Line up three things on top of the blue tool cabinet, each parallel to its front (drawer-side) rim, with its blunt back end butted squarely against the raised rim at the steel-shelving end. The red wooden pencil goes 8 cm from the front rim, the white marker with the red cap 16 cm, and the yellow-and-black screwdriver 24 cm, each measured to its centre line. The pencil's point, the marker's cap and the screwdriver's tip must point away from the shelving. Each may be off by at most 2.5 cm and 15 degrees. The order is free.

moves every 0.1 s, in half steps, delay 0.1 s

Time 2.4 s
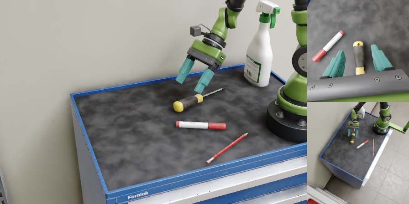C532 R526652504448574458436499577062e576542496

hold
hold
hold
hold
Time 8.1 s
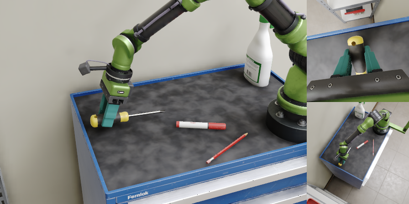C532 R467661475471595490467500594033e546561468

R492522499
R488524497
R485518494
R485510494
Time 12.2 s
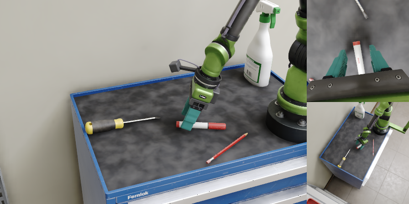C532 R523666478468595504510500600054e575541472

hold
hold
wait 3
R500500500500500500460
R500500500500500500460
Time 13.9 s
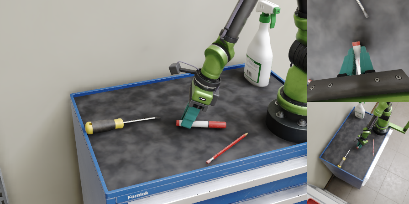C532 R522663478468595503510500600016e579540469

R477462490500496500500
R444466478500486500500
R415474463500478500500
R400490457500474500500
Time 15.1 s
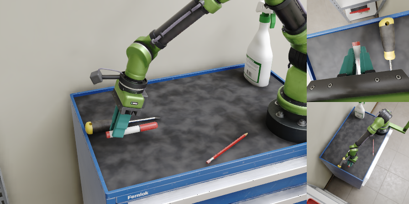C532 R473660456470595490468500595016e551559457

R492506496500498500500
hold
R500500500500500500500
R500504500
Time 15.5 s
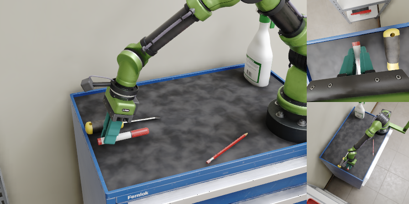C532 R471662455470595489467500594016e550560457

R496514498
R490522497
R488522497
R488516497
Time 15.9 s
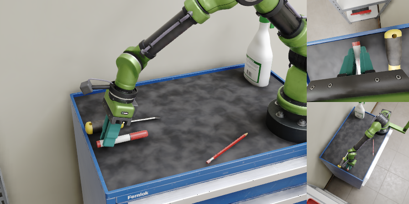C532 R470665455470595489467500594016e548563456

R486508496
R489504496
R493500498
hold
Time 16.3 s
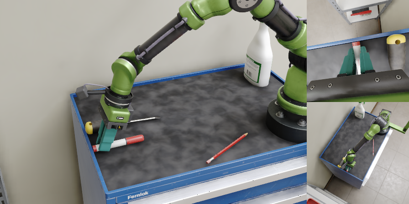C532 R468667454470595489467500594016e546564456

hold
R497500500501500502523
hold
hold
hold
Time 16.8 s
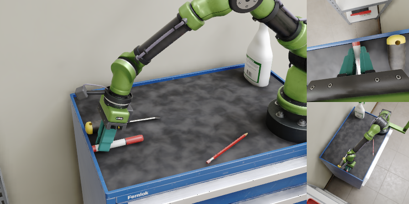C532 R468667454470595490467500594016e546565455

hold
hold
hold
hold
hold
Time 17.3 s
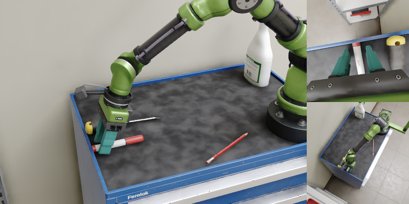C532 R467667454469595490467500594039e546565455

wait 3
R501470507498500501524
R500442513498498504500
R497440525493494513500
R496458537490490523500
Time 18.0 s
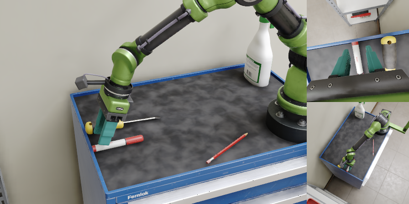C532 R467658457465593487465500594039e550559459

R494474548488488530500
R493484549486488531500
R494490551488488530500
R496492547488488527500e507498615
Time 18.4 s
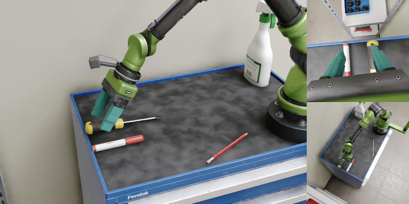C532 R466654467448581475457500590063e552553481

R497494548489490524500e508506606
R497494551487492523500e508512593
R497494538492494516500e508510562
R498496517496496508500e503506526
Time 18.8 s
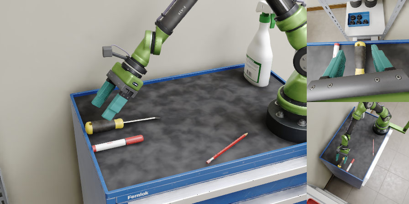C532 R465652477438570466452500588063e554555499

hold
hold
R498518497500510500500e490504490
R499538493500520500500e479508471
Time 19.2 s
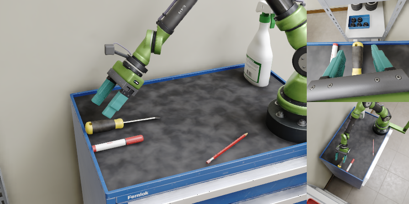C532 R465653477436569466454500589063e553556499

R502548493502524499500
R503544495502522499500
R501536494500514500500
R501528494
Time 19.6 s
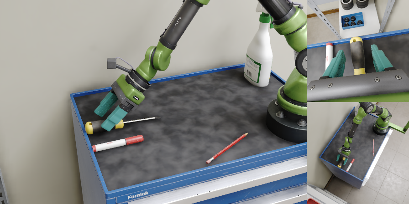C532 R465663475432570476467500594063e548558489

R500516497
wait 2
R500500500500500500460
R500500500500500500460
R500500500500500500460
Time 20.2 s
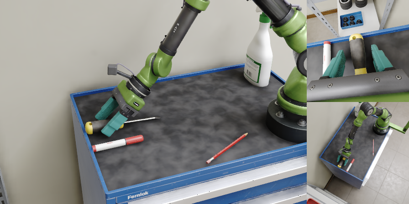C532 R465665475432570476467500594063e546559488

hold
R498500501500500500460
R498500501500500500460
R500500500500500500467
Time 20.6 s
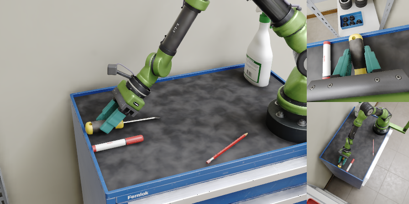C532 R465665475432570476467500594033e546559488

hold
R500496500
R500476500
R500456500
R504456499
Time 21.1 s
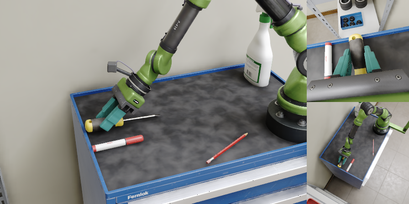C532 R465660475432570476467500594033e549557489

R510470503
R517498505
R521522507
R514522504
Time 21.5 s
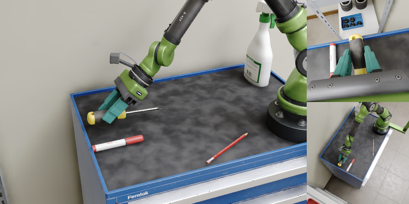C532 R468659476432569476467500594033e552555489

hold
hold
hold
R496510498
R492522496
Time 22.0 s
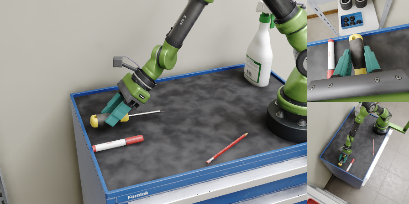C532 R469661476432570476467500594033e550556489

R488524494
R488518494
R486510496
R488504497
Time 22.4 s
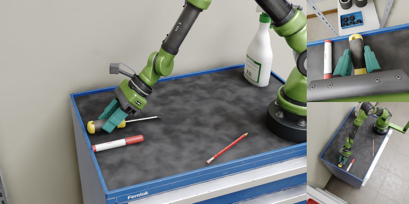C532 R466665475432570476467500594033e547559488

R492500496
hold
hold
R496500498501500502521
Re499502506
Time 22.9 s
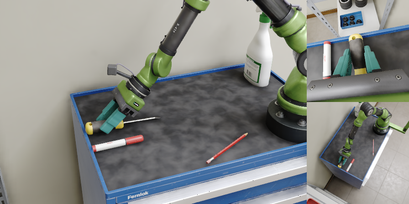C532 R465665474432570477467500594033e546559487

hold
hold
hold
hold
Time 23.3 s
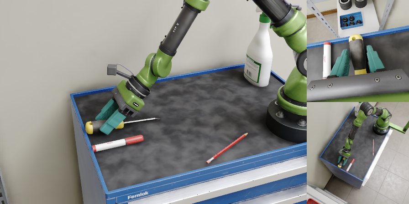C532 R465665474432569477467500594054e546559488

hold
hold
hold
hold
Re499500493
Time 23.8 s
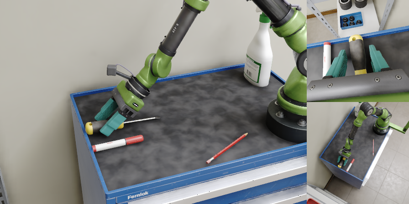C532 R465665474432569477467500594054e546560488

Re499498480
Re498498471
Re498500466
R503494500e501496463
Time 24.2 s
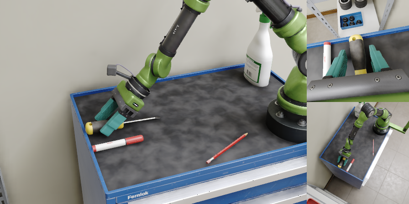C532 R465665474432569477467500594054e546559483

R508468497e523478474
R519440492500498497500e546458494
R549442482503492490500
R580460470506488482500
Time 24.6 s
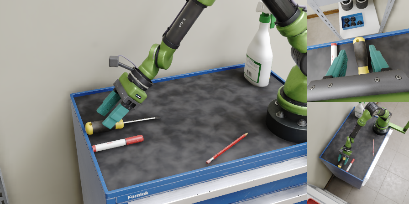C532 R470655472435572475465500594054e554552481

R598480463510484477500
R604494461513480474500
R607502461512480473500
R609504460512480473500
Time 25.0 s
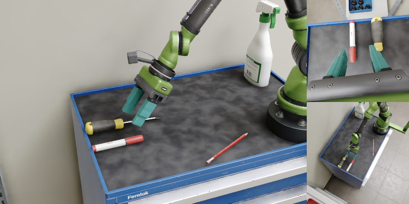C532 R492652464451583474453500588054e568544480

R610504462515480473500
R610502462517480474500
R610502462517480474500
R610502462516480475500
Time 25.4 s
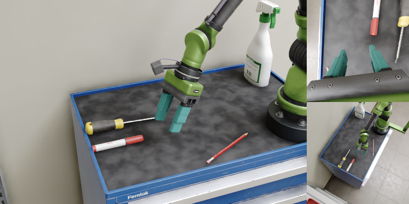C532 R515653456471593479441500580054e581539474

R608502463517480476500
R605504465518480478500
R590510472515486483500
R571514477508492491500
